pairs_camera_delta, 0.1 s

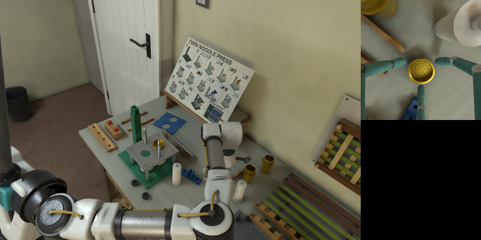R 163 268 1102, -4 77 64, -64 47 -61, 64, tips 0 -39 200, 33 19 200, -33 20 200. Base. Camera 929, 4 -77 -64

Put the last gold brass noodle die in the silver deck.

position x=+0 y=+0 z=+0 grip=-10 thumb thumb_x=+0 thumb_y=+5 thumb_z=+0 index index_x=-5 index_y=-3 index_z=+0 middle middle_x=+4 middle_y=-3 middle_z=+0 | base forward=+0 left=+0 turn_left=+0.0
